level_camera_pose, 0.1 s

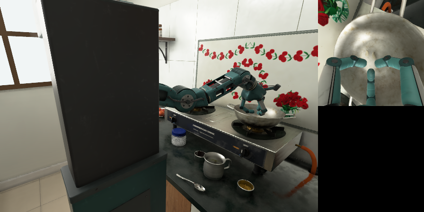R 472 271 749, 39 91 13, -75 40 -53, 20, tips 0 -20 136, 16 9 136, -14 8 135. Base. Camera 503, 0 30 95, 100 0 0
R618568437539591513425540447020t500500500i500500500m500500500 B500500500

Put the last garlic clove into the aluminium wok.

R612556433540591513425540447026t500498500i502502500m496502500
